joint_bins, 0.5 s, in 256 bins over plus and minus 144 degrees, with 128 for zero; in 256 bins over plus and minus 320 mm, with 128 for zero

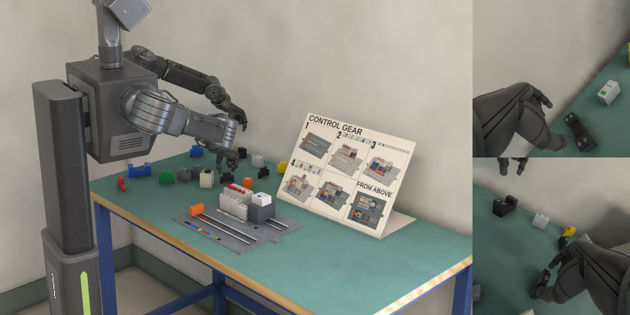R joints 65 -15 -100 56 -149 65 -80, 526 196 43, 2 17 -98, 99 -10 0, 21, tips 13 16 104, 13 63 105, 5 37 63, -8 34 55, -17 33 50. L joints 88 45 -118 59 87 -29 27, 673 375 112, 0 0 -100, -100 -4 0, 34, tips 13 -7 104, 13 -71 106, 5 -36 62, -9 -34 55, -18 -33 50. Torso joints 826. Base. Camera -639 -1828 973, 48 80 -35, 86 -51 -1

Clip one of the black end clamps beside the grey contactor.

127 128 129 127 127 128 127 61 128 129 128 128 127 128 128 128 128 128 128 128 128 128 128 128 128 128 128 128 128 128 107 128 128 128 128 128 128 128 128 128 128 128 128 128 128 128 128 128 128 128
